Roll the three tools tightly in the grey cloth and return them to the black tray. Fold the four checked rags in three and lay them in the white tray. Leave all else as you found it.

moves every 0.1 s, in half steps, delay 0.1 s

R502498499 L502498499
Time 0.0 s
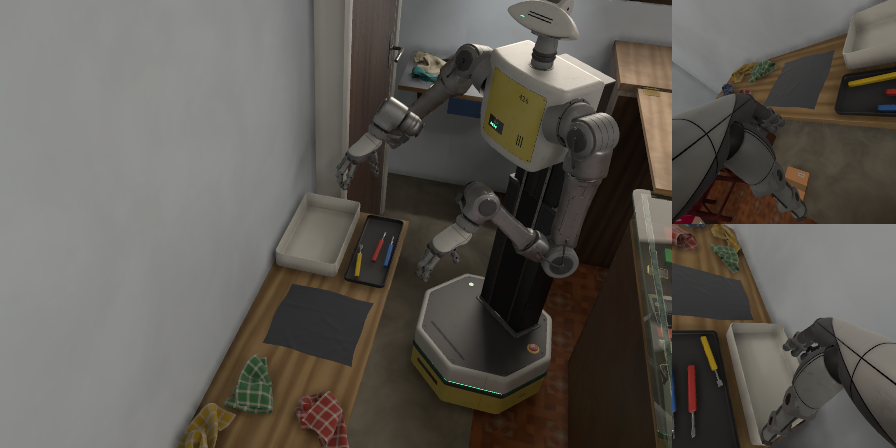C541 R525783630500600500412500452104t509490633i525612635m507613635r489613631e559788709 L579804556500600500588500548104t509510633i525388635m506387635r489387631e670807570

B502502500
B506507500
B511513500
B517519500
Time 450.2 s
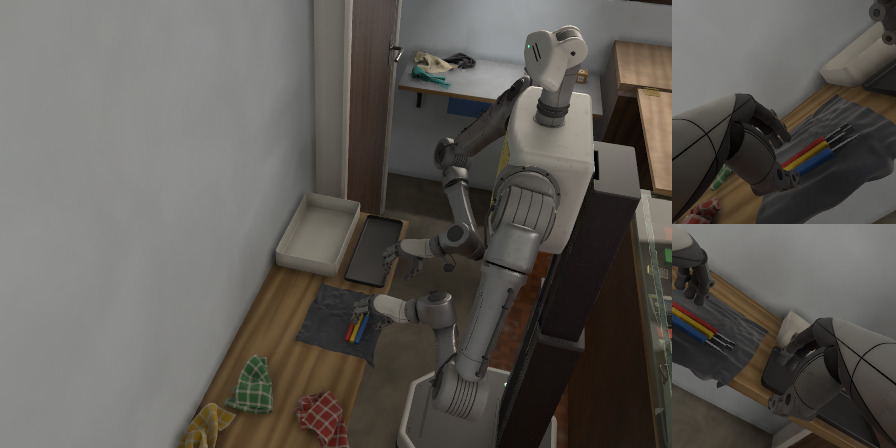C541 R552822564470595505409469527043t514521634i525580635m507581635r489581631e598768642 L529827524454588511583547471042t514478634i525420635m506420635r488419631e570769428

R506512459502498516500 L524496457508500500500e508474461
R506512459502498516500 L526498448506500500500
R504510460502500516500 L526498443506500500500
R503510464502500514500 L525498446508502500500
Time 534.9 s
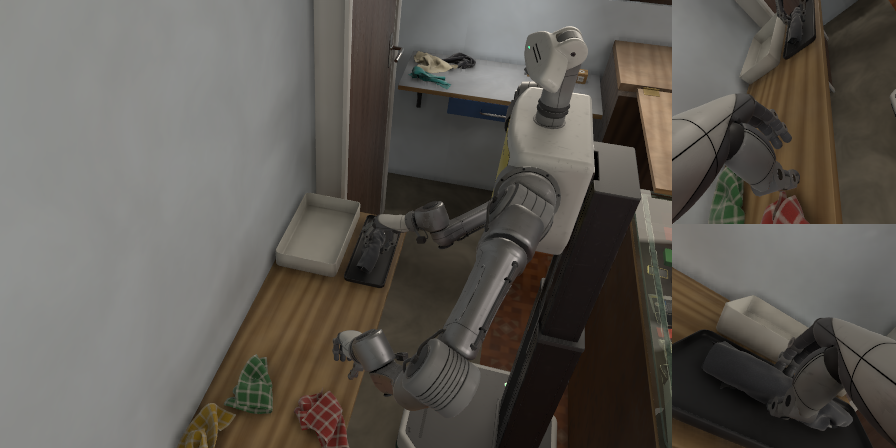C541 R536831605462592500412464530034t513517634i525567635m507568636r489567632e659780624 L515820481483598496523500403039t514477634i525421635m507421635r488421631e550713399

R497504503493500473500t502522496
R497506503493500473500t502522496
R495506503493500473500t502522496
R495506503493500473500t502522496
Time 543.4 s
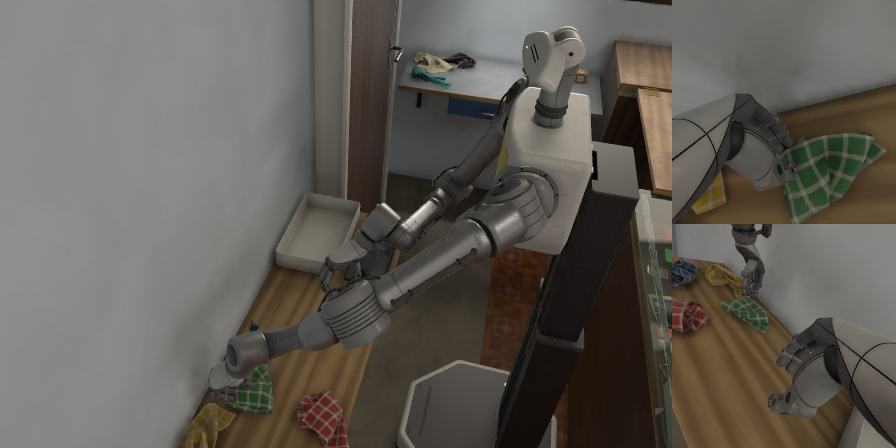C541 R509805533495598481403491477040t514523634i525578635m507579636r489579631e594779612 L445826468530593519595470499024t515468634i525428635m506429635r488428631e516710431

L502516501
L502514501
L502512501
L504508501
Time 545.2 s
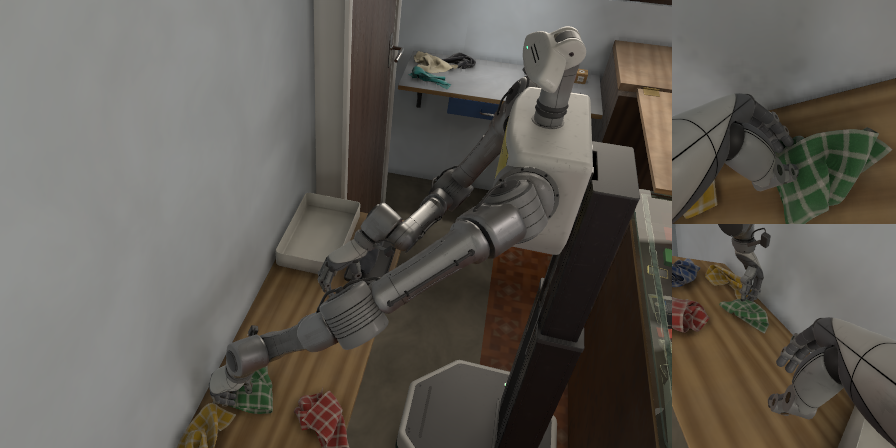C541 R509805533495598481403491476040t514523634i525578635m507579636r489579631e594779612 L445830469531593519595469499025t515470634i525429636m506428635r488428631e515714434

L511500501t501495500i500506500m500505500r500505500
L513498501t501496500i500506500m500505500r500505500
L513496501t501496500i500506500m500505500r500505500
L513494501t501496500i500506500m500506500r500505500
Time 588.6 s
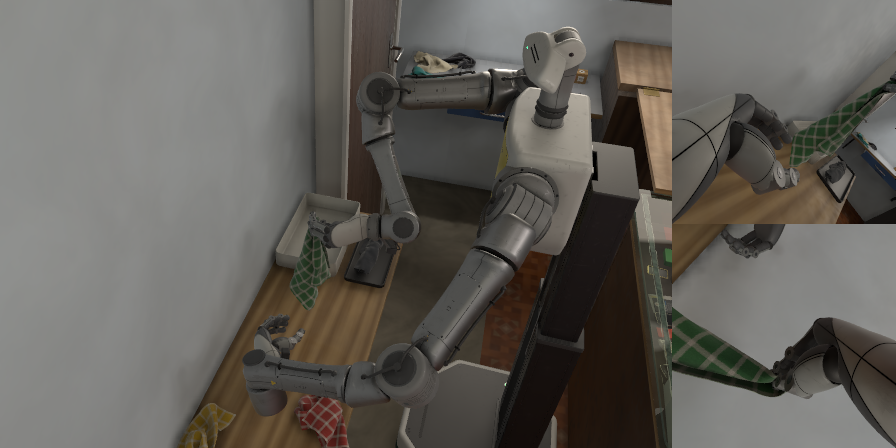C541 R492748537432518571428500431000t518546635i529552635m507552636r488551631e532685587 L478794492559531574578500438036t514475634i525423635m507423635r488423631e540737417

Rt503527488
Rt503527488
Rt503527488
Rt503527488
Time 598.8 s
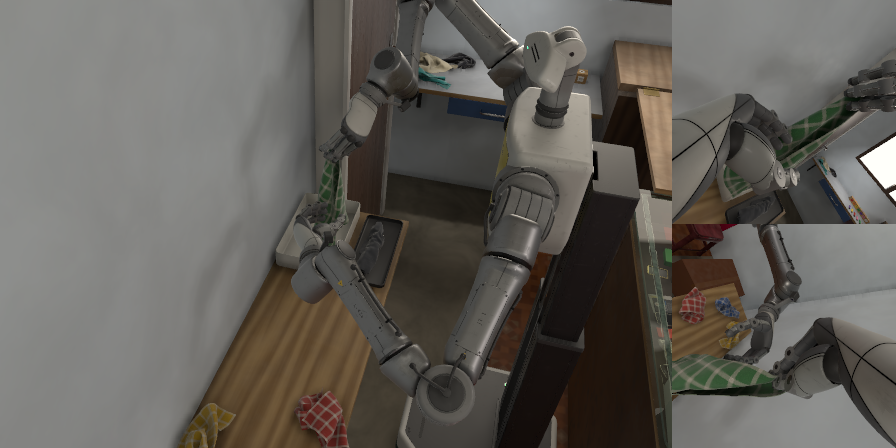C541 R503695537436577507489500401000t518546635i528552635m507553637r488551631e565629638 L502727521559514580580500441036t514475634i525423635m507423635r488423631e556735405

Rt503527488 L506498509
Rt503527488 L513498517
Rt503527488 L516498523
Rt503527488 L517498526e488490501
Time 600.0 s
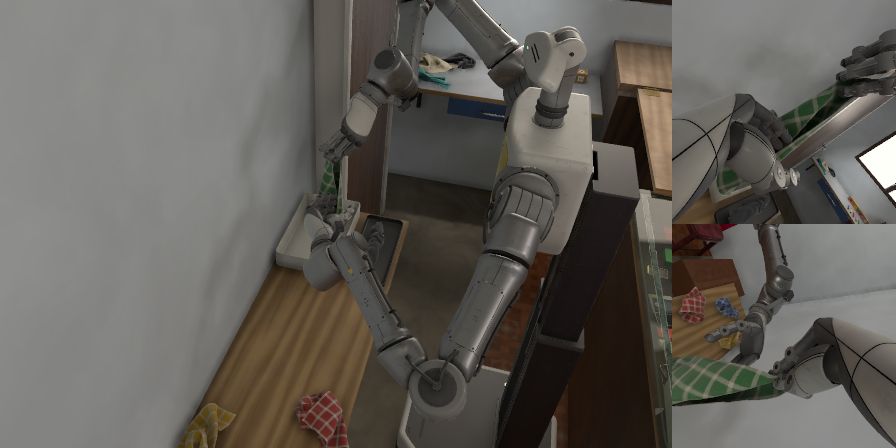C541 R503695537436577507489500401000t518546635i528552635m507553637r488551631e565629638 L508727530559514580580500441036t514475634i525423635m507423635r488423631e552733405

Rt503527488
Rt503527488
Rt503527488
Rt503527488
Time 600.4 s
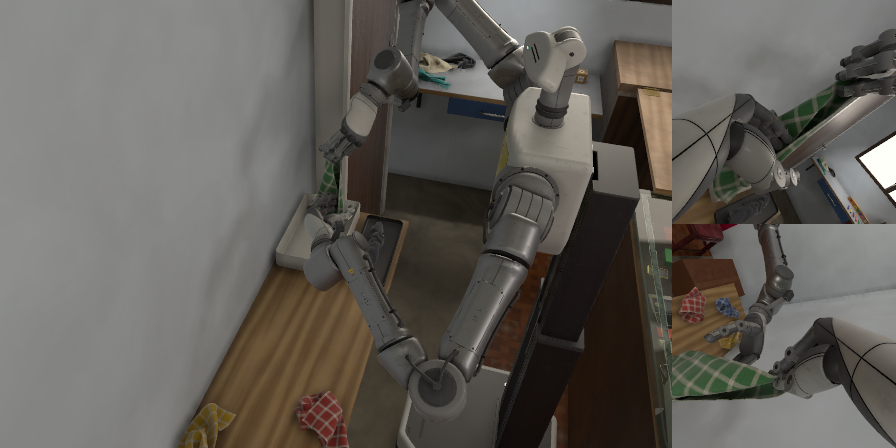C541 R503695537436577507489500401000t518546635i528552635m507553637r488551631e565629638 L508727530559514580581500441036t514475634i525423635m507423635r488423631e552733405

Rt503527488
Rt503527488
Rt503527488
Rt503527488
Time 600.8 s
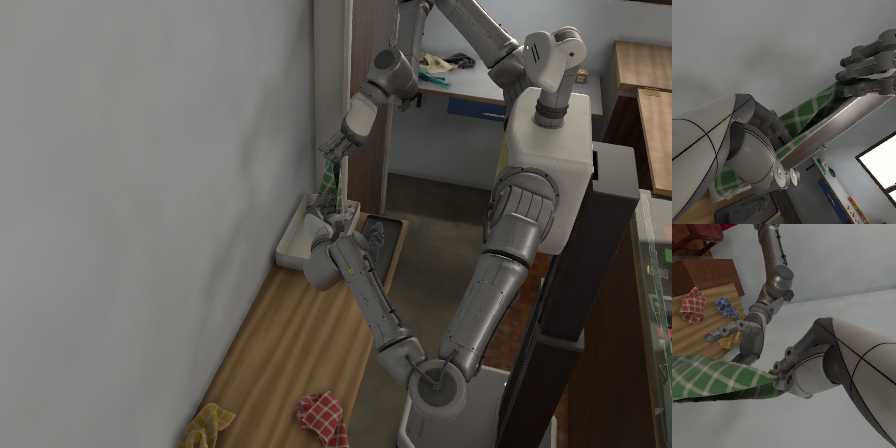C541 R503696537436577507489500401000t518546635i528552635m507553637r488551631e565629638 L508727530559514580581500441036t514475634i525423635m507423635r488423631e552733405

Rt503527488
Rt503527488
Rt503527488
Rt503527488
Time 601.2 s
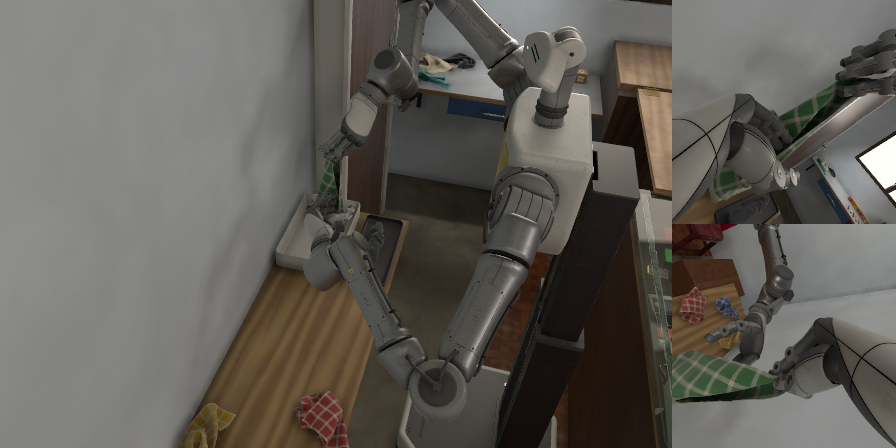C541 R503695537436577507489500401000t518546635i528552635m507553637r488551631e565629638 L508727530559514580581500441036t514475634i525423635m507423635r488423631e552733405

Rt503527488
Rt503527488
Rt503527488
Rt503527488
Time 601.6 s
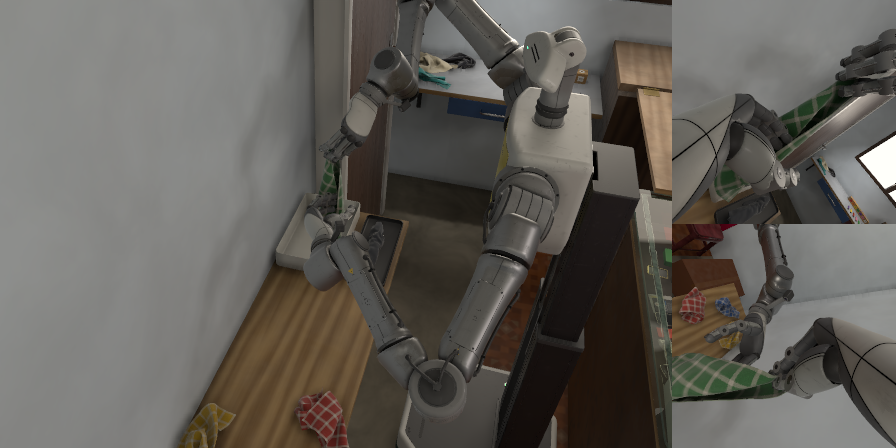C541 R503695537436577507489500401000t518546635i528552635m507553637r488551631e565629638 L508727530559514580581500441036t514475634i525423635m507423635r488423631e552733405

Rt503527488
Rt503527488
Rt503527488
Rt503527488
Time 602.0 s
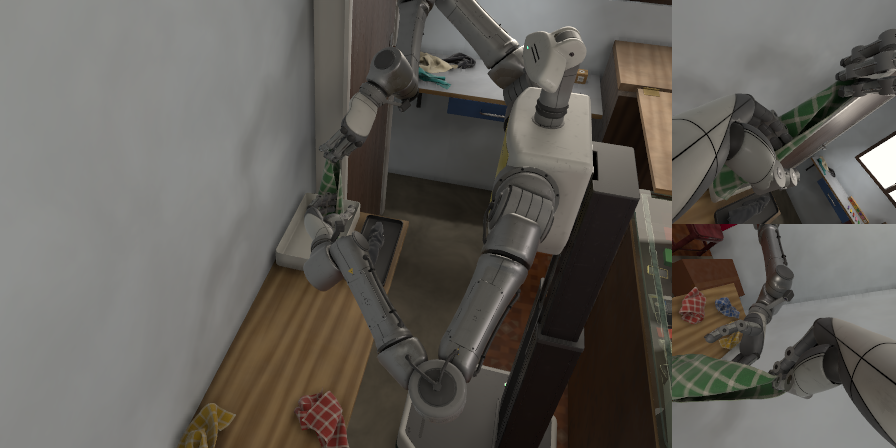C541 R503695537436577507489500401000t518546635i528552635m507553637r488551631e565629638 L508727530559514580581500441036t514475634i525423635m507423635r488423631e552733405

Rt503527488
Rt503527488
Rt503527488
Rt503527488
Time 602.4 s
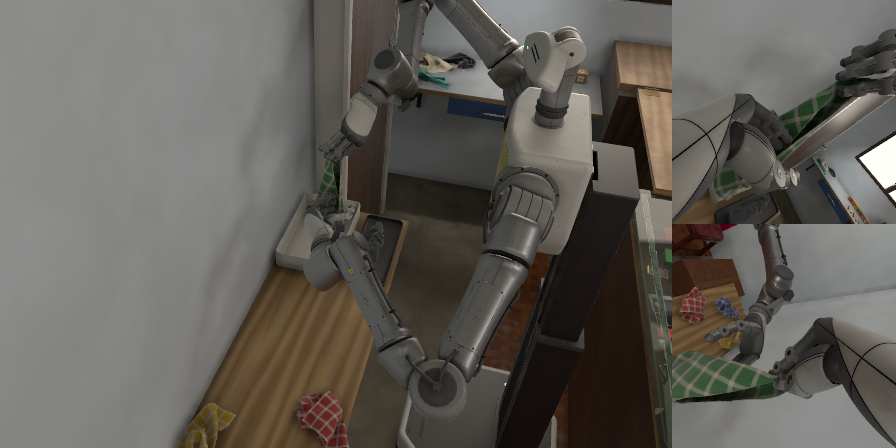C541 R503695537436577507489500401000t518546635i528552635m507553637r488551631e565629638 L508727530559514580581500441036t514475634i525423635m507423635r488423631e552733405

Rt503527488
Rt503527488
Rt503527488
Rt503527488
Rt503527488
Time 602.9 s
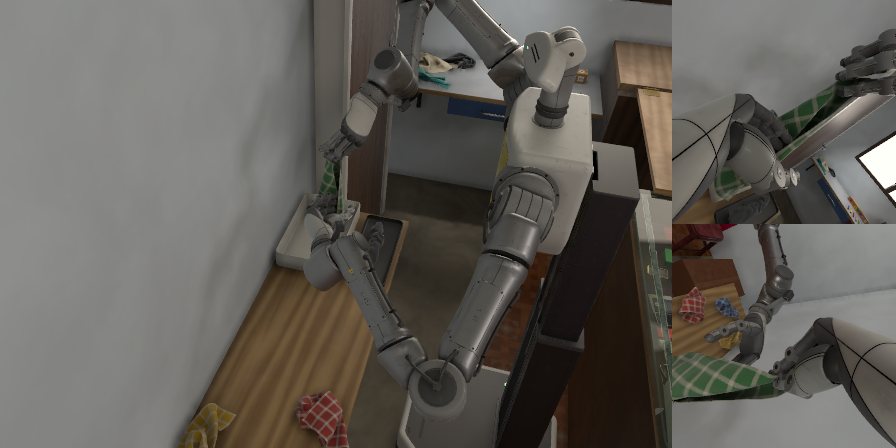C541 R503695537436577507489500401000t518546635i528552635m507553637r488551631e565629638 L508727530559514580581500441036t514475634i525423635m507423635r488423631e552733405

Rt503527488
Rt503527488
Rt503527488
Rt503527488 L504498501498496501500t500503500i500497500m500497500r500497500
Rt503527488 L509498502498488501500t499506500i500494500m500494500r500494500
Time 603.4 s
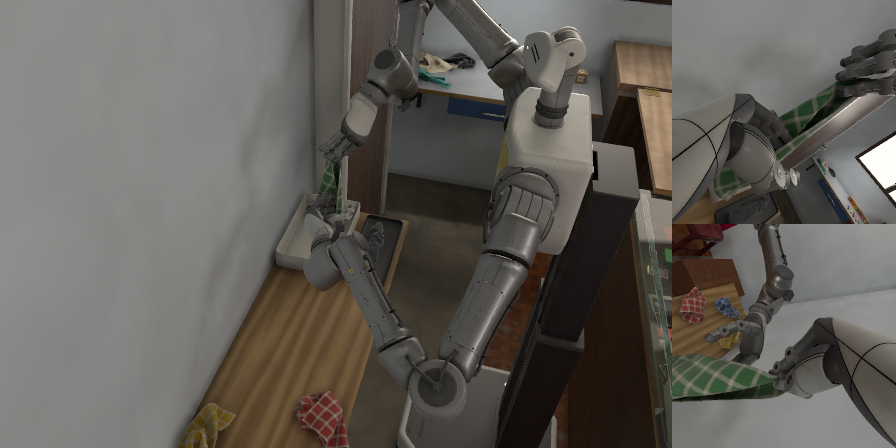C541 R503695537436577507489500401000t518546635i528552635m507553637r488551631e565629638 L508727530559514580581500441036t514475634i525423635m507423635r488423631e552733405

Rt503527488 L513500501500480500500t499509500i500491500m500491500r500491500
Rt503527488 L515500500500478500500t498510500i500490500m500490500r500490500e511448472
Rt503527488 L515500502500480500500t499509500i500491500m500491500r500491500e511468480
Rt503527488 L516498504500482500500e524520496
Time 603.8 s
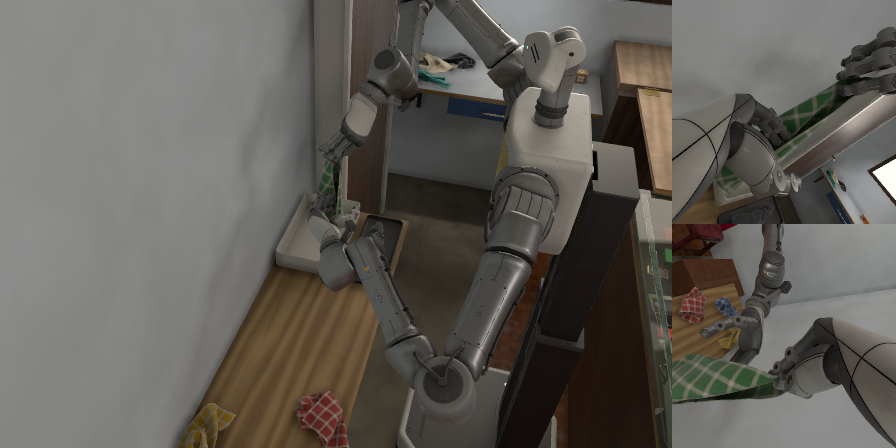C541 R503695537436577507489500401000t518546635i528552635m507553637r488551631e565629638 L509727530548515586587500451054t513484634i525414635m507414635r488413632e555724400

Rt503527488 L516496506502484499500e541578514
Rt503527488 L514496505502482499500e549600528
Rt503527488 L507498504502480499500e533560516
Rt503527488 L510498506501480502500e514518505
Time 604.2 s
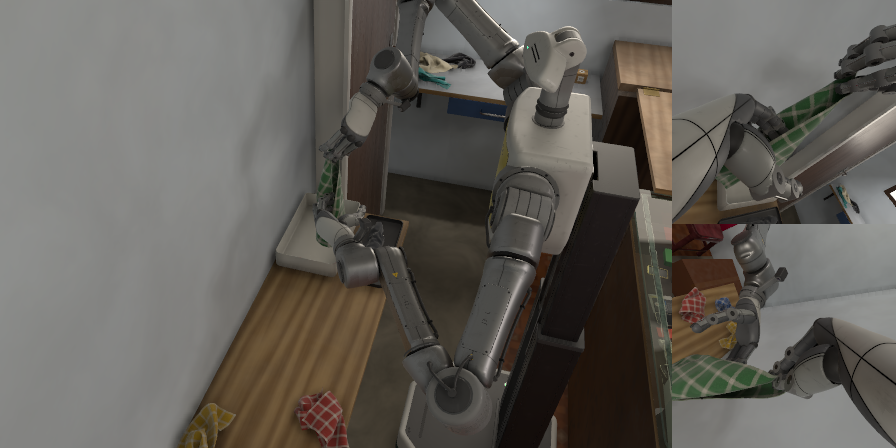C541 R503695537436577507489500401000t518546635i528552635m507553637r488551631e565629638 L511727531537515592593499463065t512490634i525409635m507408635r488408632e563736401

Rt503527488 L515500509501482502500e511514503
Rt503527488 L515500509502480499500e512522507
Rt503527488 L515498509502480499500e508518508
Rt503527488 L512498507502484501500e502510506
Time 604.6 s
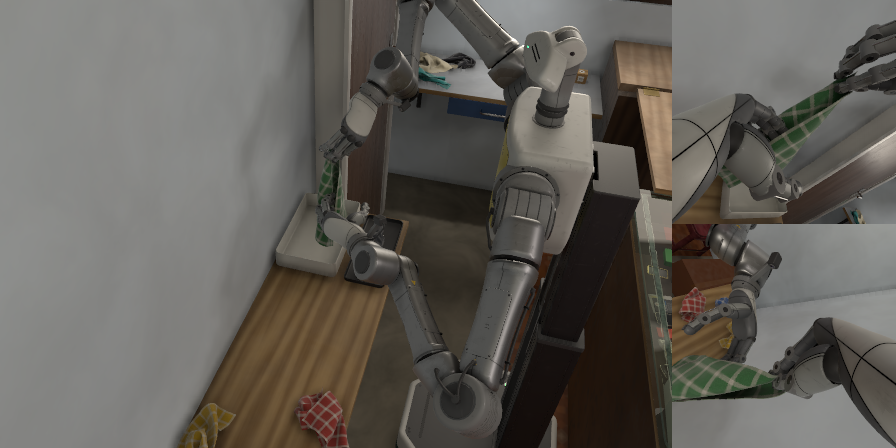C541 R503696537436577507489500401000t518546635i528552635m507553637r488551631e565629638 L512727532522515596597500478065t512490634i525409635m507408635r488408632e566740402

Rt503527488 L507498504502492501500
Rt503527488 L504498501500498500500
Rt503527488 L502498501
Rt503527488
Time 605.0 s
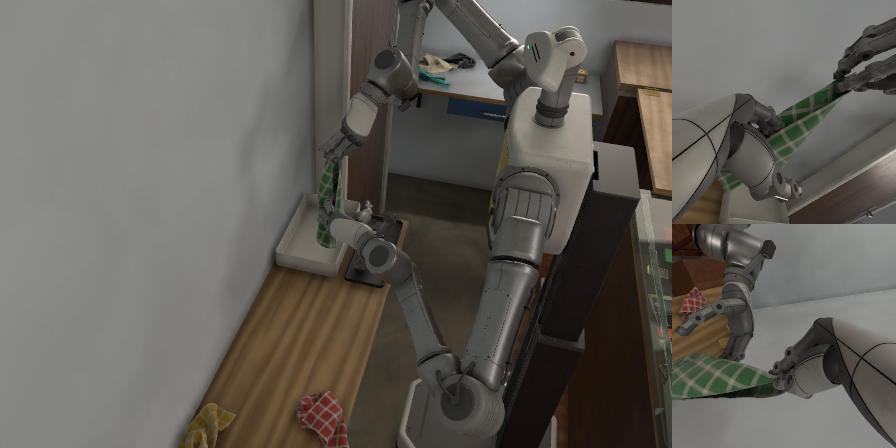C541 R503695537436577507489500401000t518546635i528552635m507553637r488551631e565629638 L513727533514514598599500486065t512490634i525409635m507408635r488408632e567741403

Rt503527488
Rt503527488
Rt503527488
Rt503527488
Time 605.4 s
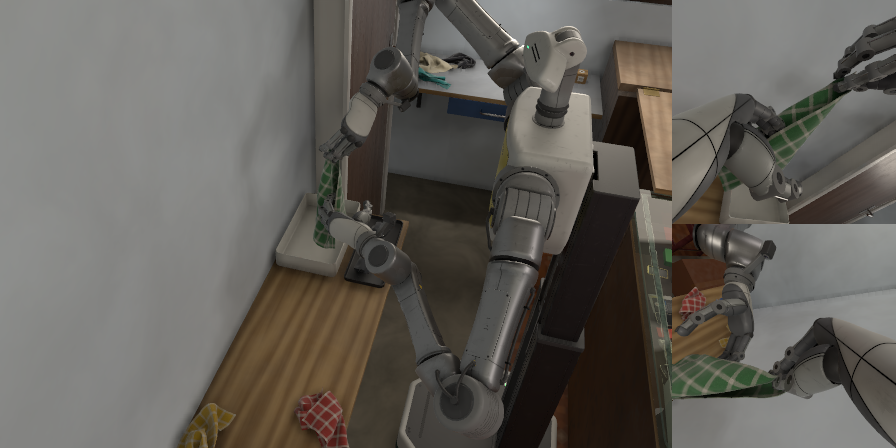C541 R503696537436577507489500401000t518546635i528552635m507553637r488551631e565629638 L513727533515514598599500485065t512490634i525409635m507408635r488408632e567741403

Rt503527488
Rt503527488
Rt503527488
Rt503527488
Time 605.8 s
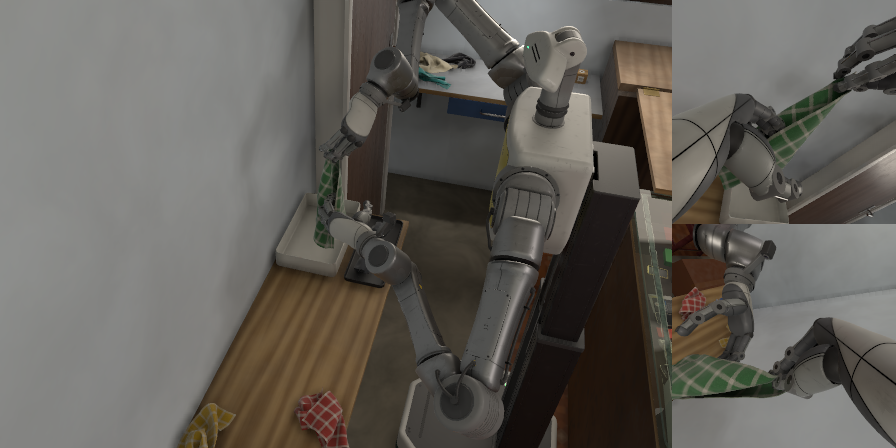C541 R503695537436577507489500401000t518546635i528552635m507553637r488551631e565629638 L513727533515514598599500485065t512490634i525409635m507408635r488408632e567741403

Rt503527488
Rt503527488
Rt503527488
Rt503527488
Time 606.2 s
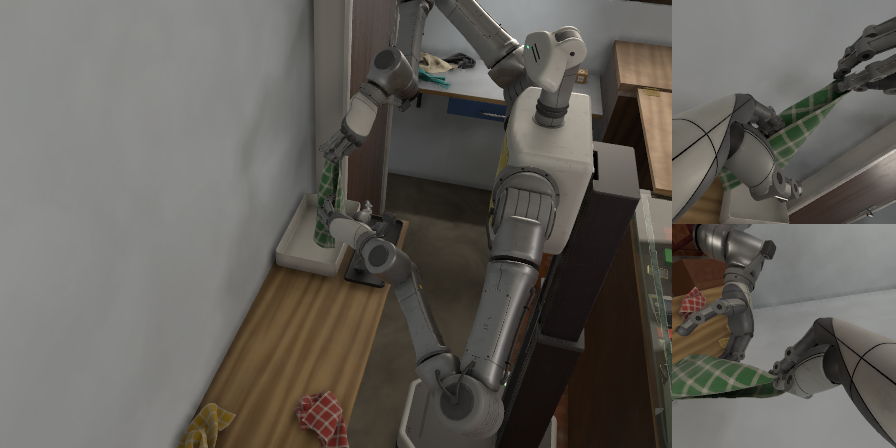C541 R503695537436577507489500401000t518546635i528552635m507553637r488551631e565629638 L513727533515514598599500485065t512490634i525409635m507408635r488408632e567741403

Rt503527488
Rt503527488
Rt503527488
Rt503527488
Rt503527488 L504508501
Rt503527488 L506522500
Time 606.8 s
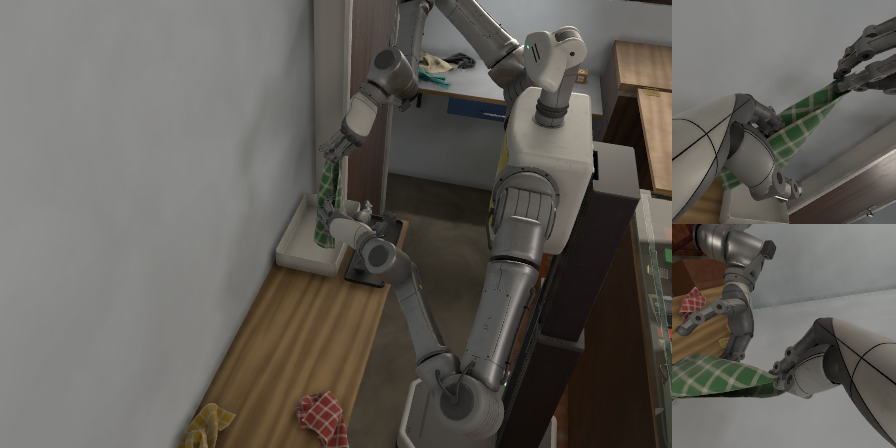C541 R503695537436577507489500401000t518546635i528552635m507553637r488551631e565629638 L513727533515514598599500485065t512490634i525409635m507408635r488408632e567741403

Rt503527488 L508530500
Rt503527488 L508534500
Rt503527488 L508534500
Rt503527488 L506532500
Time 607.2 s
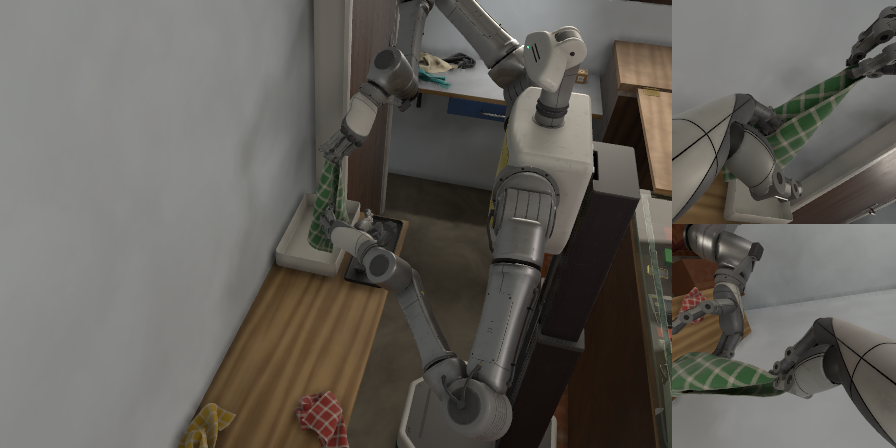C541 R503695537436577507489500401000t518546635i528552635m507553637r488551631e565629638 L514734532515514598599500485065t512490634i525409635m507408635r488408632e571745404

Rt503527488 L504530499
Rt503527488 L504526499
Rt503527488 L504522499
Rt503527488 L504516499
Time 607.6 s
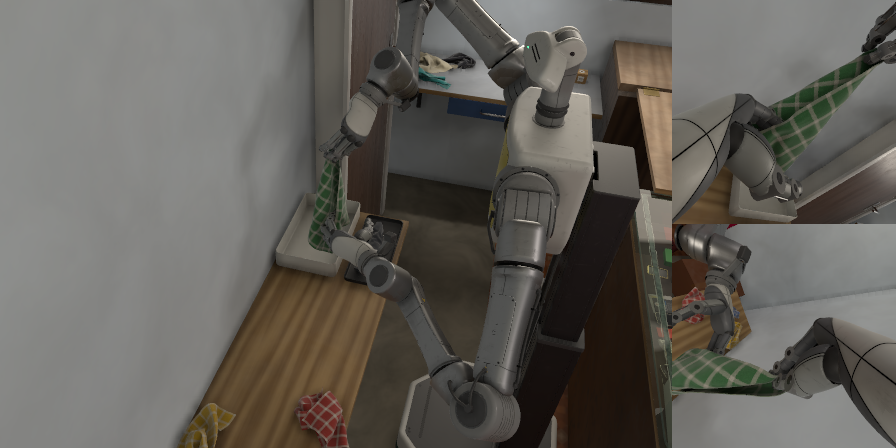C541 R503695537436577507489500401000t518546635i528552635m507553637r488551631e565629638 L515741532515514598599500485065t512490634i525409635m507408635r488408632e576749405

Rt503527488 L504508499
Rt503527488
Rt503527488
Rt503527488
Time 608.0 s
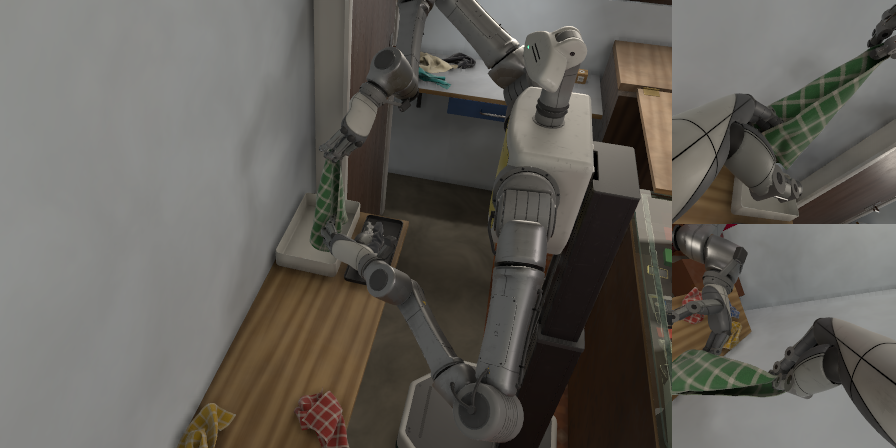C541 R503695537436577507489500401000t518546635i528552635m507553637r488551631e565629638 L515743532515514598599500485065t512490634i525409635m507408635r488408632e578750405

Rt503527488
Rt503527488
Rt503527488
Rt503527488
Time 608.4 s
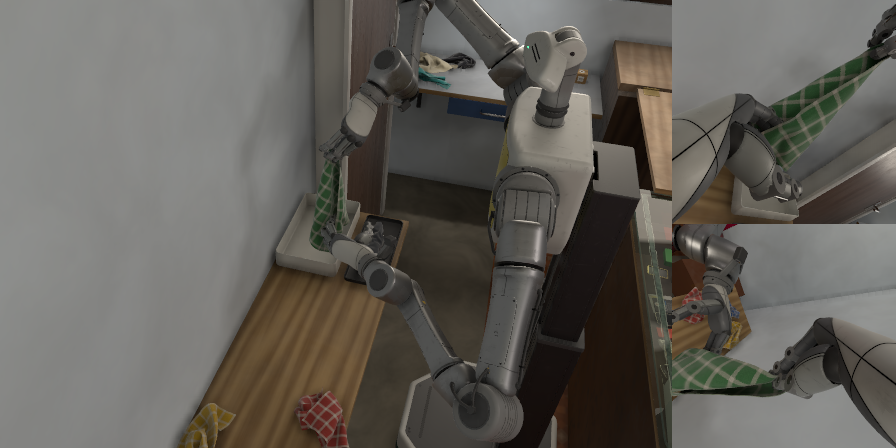C541 R503696537436577507489500401000t518546635i528552635m507553637r488551631e565629638 L515743532515514598599500485065t512490634i525409635m507408635r488408632e578750405

Rt503527488
Rt503527488
Rt503527488
Rt503527488
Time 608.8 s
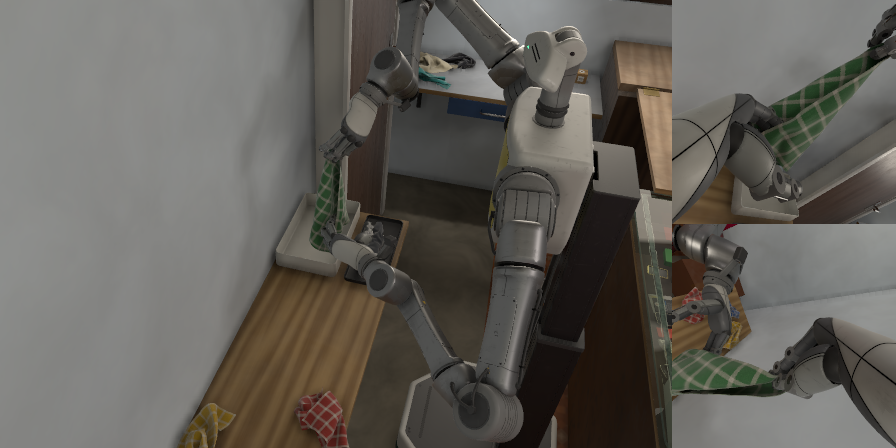C541 R503696537436577507489500401000t518546635i528552635m507553637r488551631e565629638 L515743532515514598599500485065t512490634i525409635m507408635r488408632e578750405

Rt503527488
Rt503527488
Rt503527488
Rt503527488
Rt503527488 L502500501t501497500i500504500m500503500r500503500
Rt503527488 L498500499500502500500t501495500i500505500m500505500r500505500
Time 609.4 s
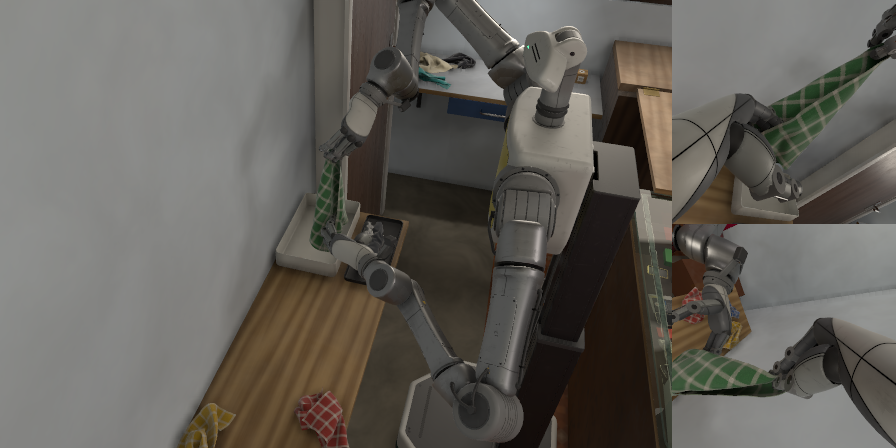C541 R503696537436577507489500401000t518546635i528552635m507553637r488551631e565629638 L515743532515514598599500485065t512490634i525409635m507408635r488408632e578750405

Rt503527488 L495502497500504500500i500505500m500505500
Rt503527488 L495502497500504500500t501496500i500505500m500505500r500505500
Rt503527488 L495502497500504500500t501496500i500505500m500505500r500505500
Rt503527488 L495502497500504500500t501496500i500505500m500505500r500505500
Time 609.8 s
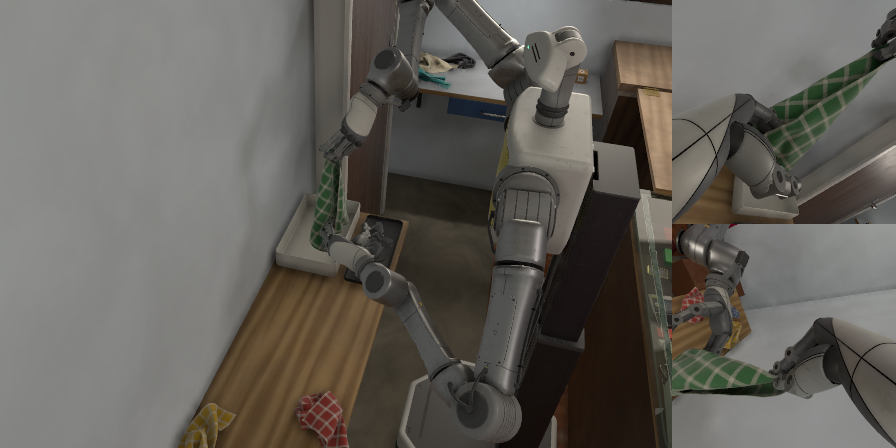C541 R503695537436577507489500401000t518546635i528552635m507553637r488551631e565629638 L514744531517514598599500483054t513485634i525415635m507414635r488413632e576748404

Rt503527488 L496502499500504500500t501496500i500505500m500505500r500505500
Rt503527488 L496502499t501496500i500505500m500505500r500505500
Rt503527488 L496500499501504502500t501496500i500505500m500505500r500506500
Rt503527488 L496500499t501496500i500505500m500505500r500506500
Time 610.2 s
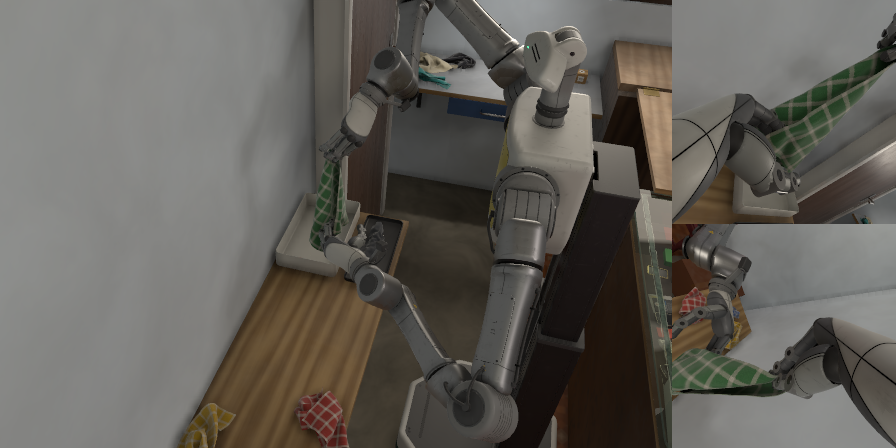C541 R503696537436577507489500401000t518546635i528552635m507553637r488551631e565629638 L512744530519514597598500480042t514480634i525421635m507421635r488420632e574746403

Rt503527488 L496500501500504500500t501496500i500505500m500505500r500506500
Rt503527488 L499498502498504501500t501496500i500505500m500505500r500506500
Rt503527488 L497498503498504501500t501495500i500505500m500505500r500506500
Rt503527488 L496498501500504500500t501495500i500505500m500505500r500506500
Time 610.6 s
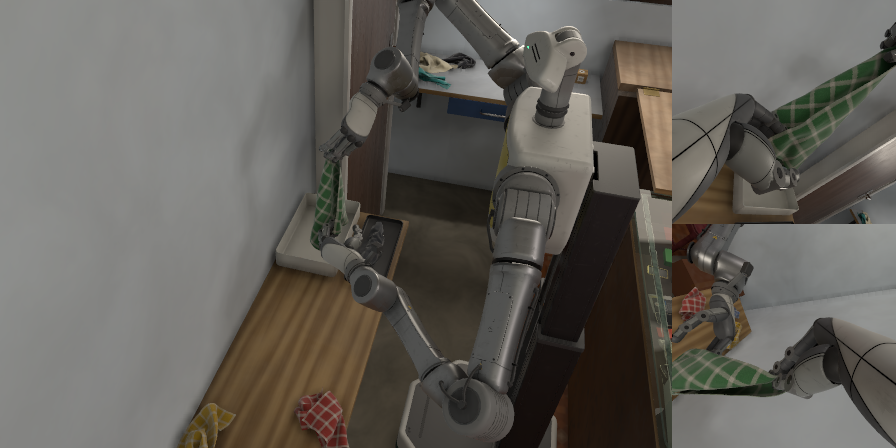C541 R503695537436577507489500401000t518546635i528552635m507553637r488551631e565629638 L511745530522514596597500477031t514475634i525428635m507427635r488428632e571743403

Rt503527488 L496498501500504500500t501495500i500505500m500505500r500506500
Rt503527488 L497498503500504500500t501495500i500505500m500505500r500506500
Rt503527488 L497498503500504500500t501495500i500506500m500505500r500506500
Rt503527488 L497498503t501495500i500506500m500505500r500506500
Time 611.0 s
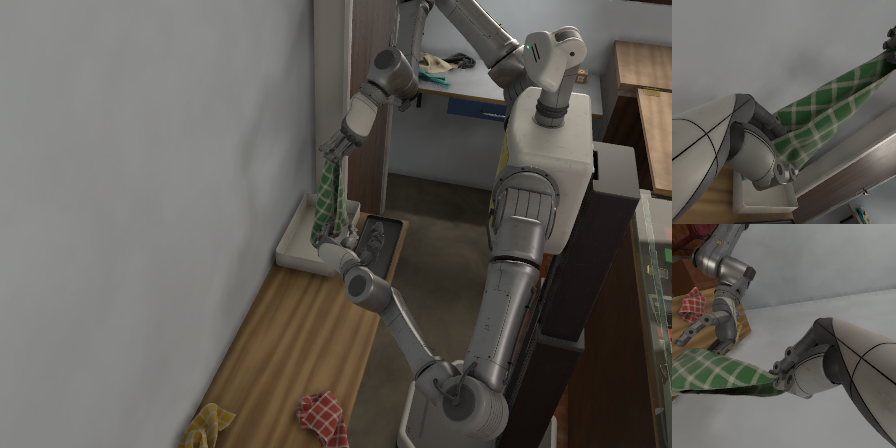C541 R503696537436577507489500401000t518546635i528552635m507553637r488551631e565629638 L509745530526514596597500474017t515468634i525435636m507435635r489437632e567741402

Rt503527488 L497498503500504500500t501495500i500506500m500505500r500506500
Rt503527488 L497498503t501496500i500506500m500505500r500506500
Rt503527488 L496498501500504500500t501496500i500506500m500505500r500506499
Rt503527488 L499498502498504501500t501496500i500506499m500505500r500505499
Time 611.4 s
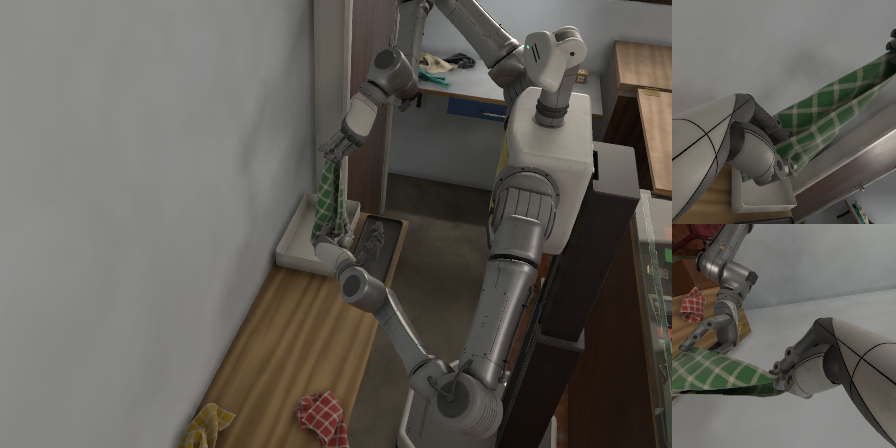C541 R503695537436577507489500401000t518546635i528552635m507553637r488551631e565629638 L508745530528514595596500472006t516463634i525441636m507440635r488443632e565739402

Rt503527488 L499498502498504501500t501495500i500506499m500505500
Rt503527488 L497498503500504500500t501495500m500505500
Rt503527488 L497498503t501494500i499503499m500505500
Rt503527488 Lt501496499i499503499m500502499
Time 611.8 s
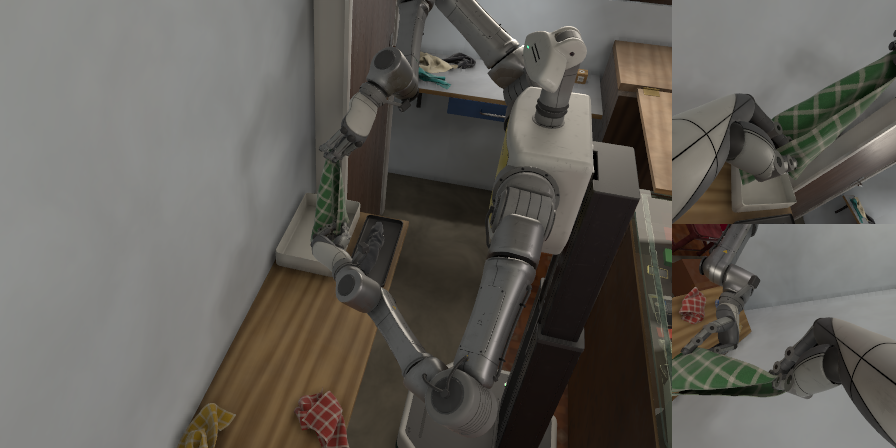C541 R503695537436577507489500401000t518546635i528552635m507553637r488551631e565629638 L507745531531514594595500469000t517460635i526447635m507445636r489448631e562737402

Rt503527488 Lt502486495i497507497m500505497
Rt503527488 Lt503476491i496512495m499508496
Rt503527488 Lt504470488i495516493m499510495
Rt503527488 Lt503471488m499509495
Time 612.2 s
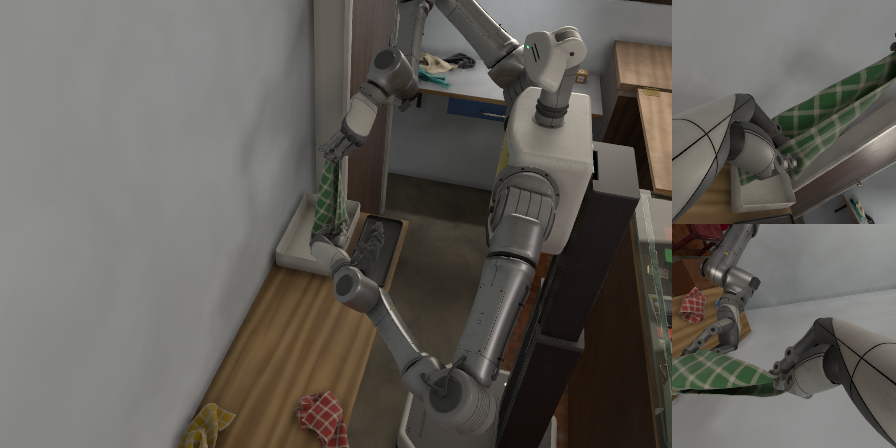C541 R503695537436577507489500401000t518546635i528552635m507553637r488551631e565629638 L506745531531514594595500468000t517459635i525447635m507447636r489448631e562736402

Rt503527488 Lt503471488
Rt503527488 Lt503472488
Rt503527488 Lt503472488
Rt503527488 Lt503472488
Rt503527488 Lt503472488
Rt503527488 Lt503472488
R503500503t503527488 L502498501498500501500t503472488
R502504508499506498500t503527488 L500502500495500503500t503472488
R502508514498512494500t503527488 L498504499491500504500t503472488
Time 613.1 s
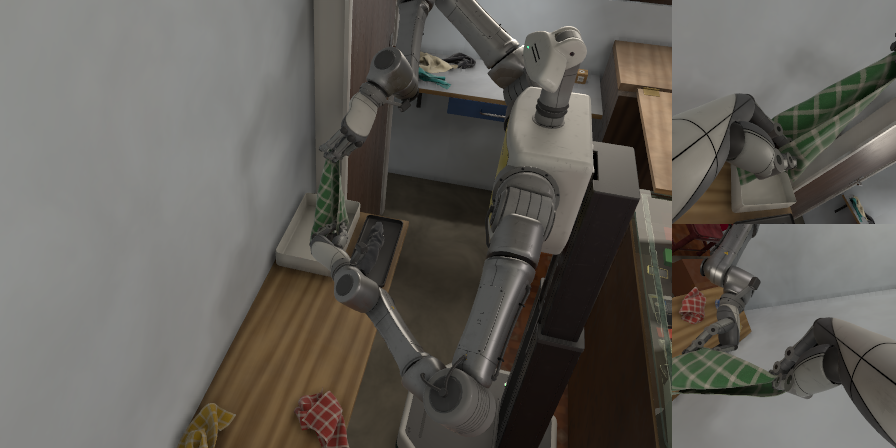C541 R503696537436577507489500401000t518546635i528552635m507553637r488551631e565629638 L506745531531514594595500468000t517458635i527448635m507448636r489448631e562736402

R503512518498516492500t503527488 L495506497488500503500t503472488
R501514520498518492500t503527488 L495506497486500504500t503472488
R501518520498520492500t503527488 L495508497485500504500t503472488
R502520522498522492500t503527488 L493506498483500507500t503472488
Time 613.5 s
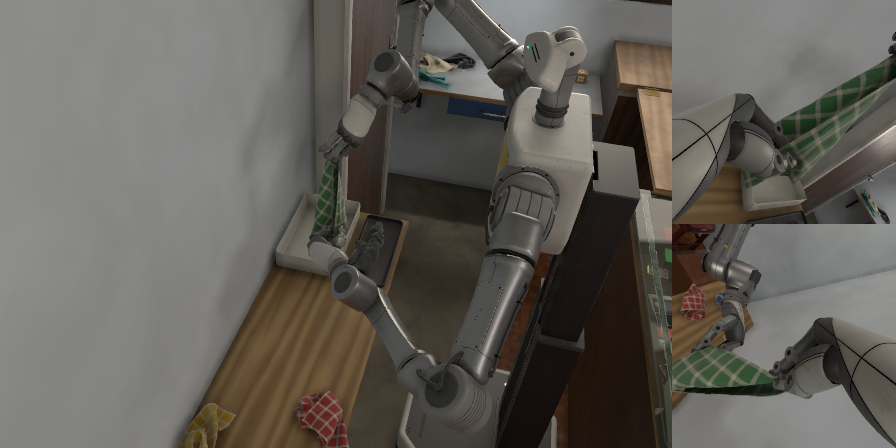C541 R502699541442580514475499403000t518546635i529552635m507553637r488551631e564630639 L505747530531524592595500468000t517458635i527448635m507448636r489448631e558729401

R501520527497522490500t503527488 L493508498481500507500t503472488
R501522529497524490500t503527488 L493508498481500507500t503472488
R499524529496526491500t503527488 L492508500481500505500t503472488
R500526531495526489500t503527488 L492508502479498506500t503472488
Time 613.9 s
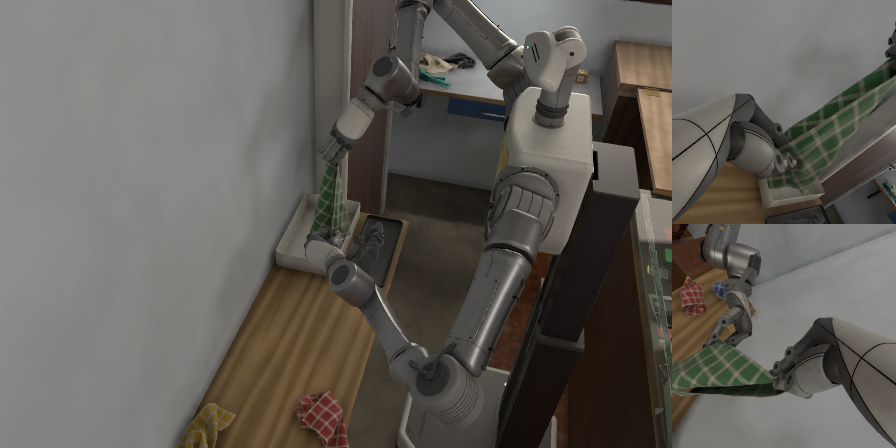C541 R502704546450584521461499408000t518546635i529552635m507553637r488551631e563632639 L503749529529536589595500469000t517458635i527448635m507448636r489448631e554723400

R500528533495528489500t503527488 L491506504479498508500t503472488
R501530535493530489500t503527488 L491506506479500508500t503472488
R500530537493530489500t503527488 L491506506477500508500t503472488e454444514
R498532540493530489500t503527488 L492506508475500507500t503472488e453442517
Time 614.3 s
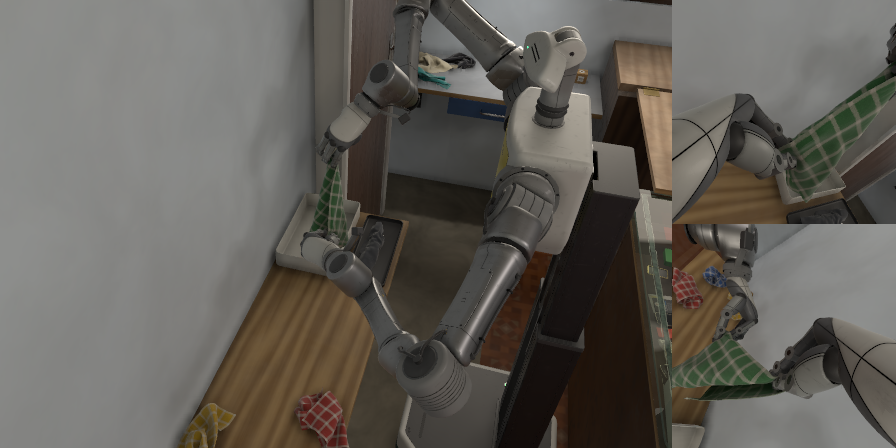C541 R502711553462589526442499418000t518546635i529552635m507553637r488551631e562636641 L500752529527550582595500469000t517458635i527448635m507448636r489448631e547715401

R499534542492530492500t503527488 L490504511475500507500t503472488e456452520
R499536544490530492500t503527488 L491504513477500508500t503472488e457460524
R500536546489532490500t503527488 L491504515475500509500t503472488e456464528
R502538545489532490500t503527488 L490504517475498507500t503472488e455470533
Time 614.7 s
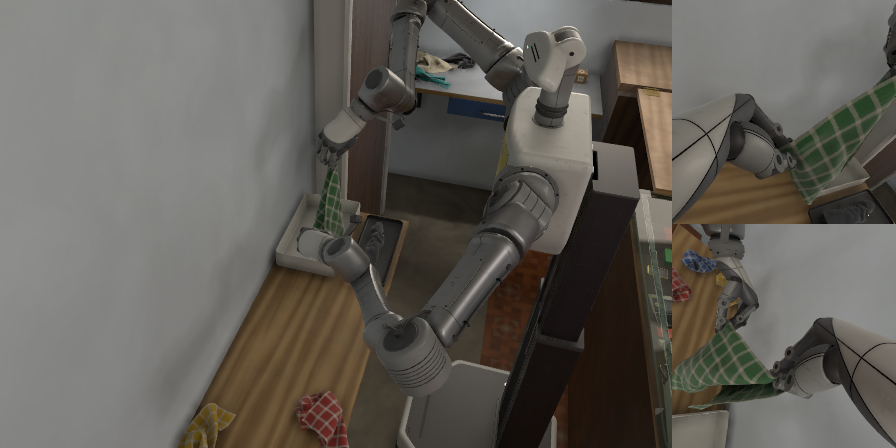C541 R502719562475593527425499434000t518546635i529552635m507553637r488551631e561641645 L497755531523565572595500469000t517458635i527448635m507448635r489448631e538704405

R502538545490532492500t503527488 L491502519475500507500t503472488e454474537
R500540546490532494500t503527488 L491502521475500509500t503472488e454478539
R500540548488530495500t503527488 L492502525475500509500t503472488e452478544
R500540548488530495500t503526488 L493502527475500507500t503472488i494514493e453486548
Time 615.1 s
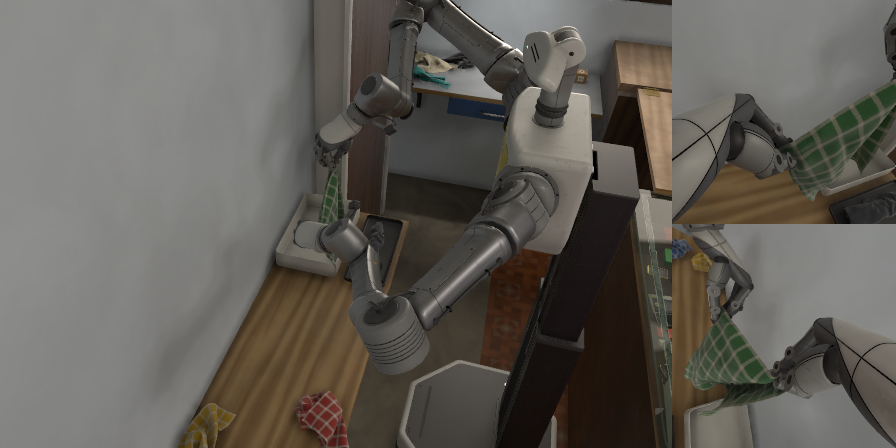C541 R501729573489597523410500456000t518546635i529552635m507553637r488551631e562650652 L494757535518580558595500470000t517458635i527448635m507448635r489448631e526698414

R500542548488530495500t503526488 L493500529475500507500t503472488e455488547
R500540548487530497500t503526488 L493500529477498508500t503472488i495515493e454488553
R502540545487530497500t503526488 L494500531477498508500t503472488i498516493
R502538545489530499500t503526488 L495500535477500508500t503472488
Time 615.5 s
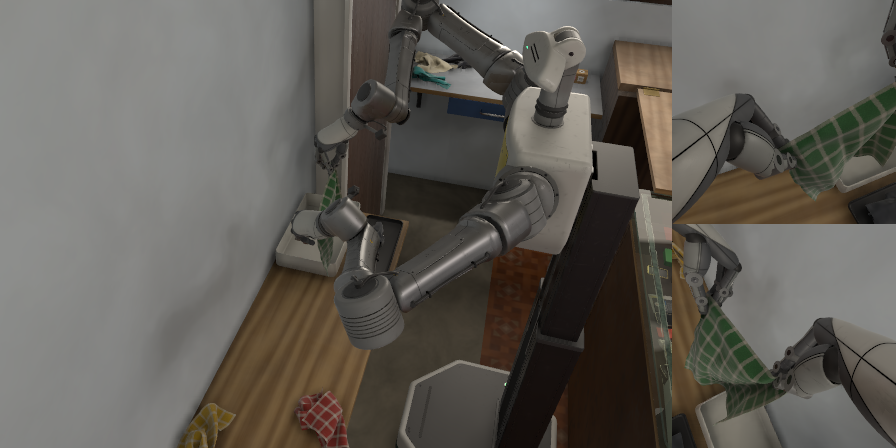C541 R501737582496599516403500475000t518546635i529552635m507552637r488551631e563656657 L492758539514588545596500471000t517458635i523447635m507449635r488448631e519696422

R501540543489528499500t503526488e511534526 L497500534479500506500t503472488
R501538543487526499500t503526488e512536522 L495498535479500506500t503472488
R501536541490526501500t503526488e512536524 L494500533479500508500t503472488
R502534539490526501500t503526488e512536522 L497500534481500507500t503472488
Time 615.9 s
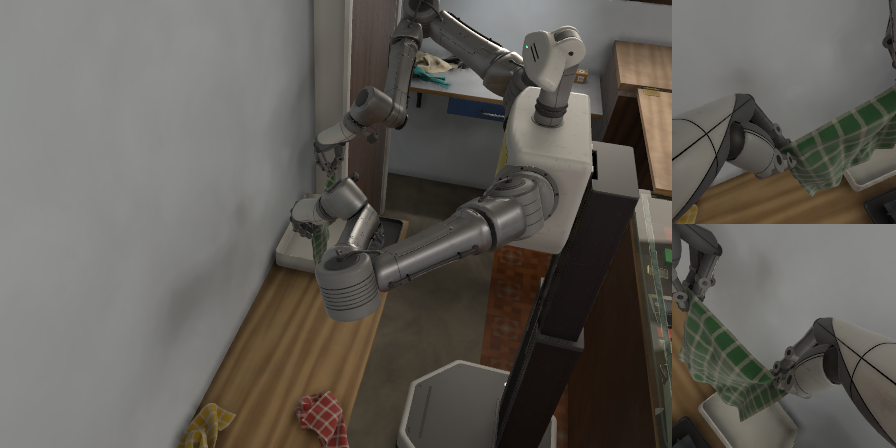C541 R501746591500600507400500497000t518547635i529552635m507552637r488551631e566664663 L490758546509595530596500471000t517458635i525448635m507449635r488448631e511694435

R503532536490524503500t503526488e514536521 L496500532483498505500t503472488
R503530534490522503500t503526488 L496498532483498505500t503472488
R502530531492520502500t503526488 L498498532485500504500t503472488
R501526529492518502500t503526488 L497498530487500506500t503472488
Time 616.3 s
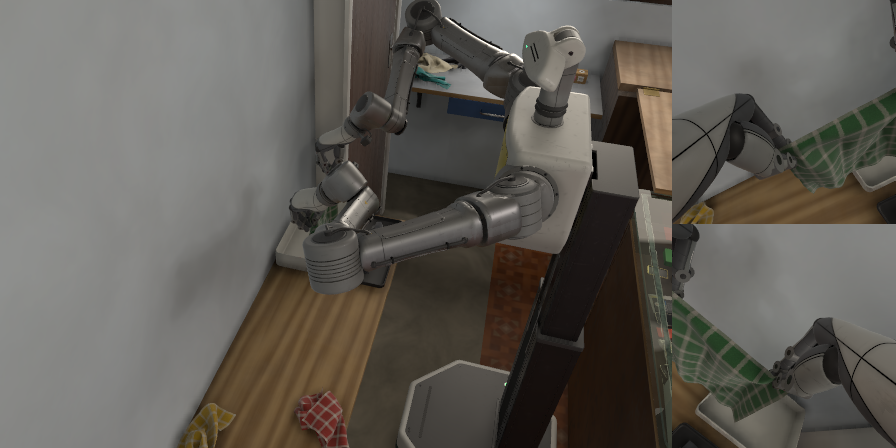C541 R501753599499600499401499515000t518547635i529552635m507552637r488551631e570672668 L488759553505598517596500472000t517458635i525448635m507449635r488448631e504692449

R500524525494516502500t503526488 L498500525487500506500t503472488
R501518520494514502500t503526488 L499500521488500503500t503472488
R503510510t503526488 L501500512t503472488
Rt503526488 Lt503472488
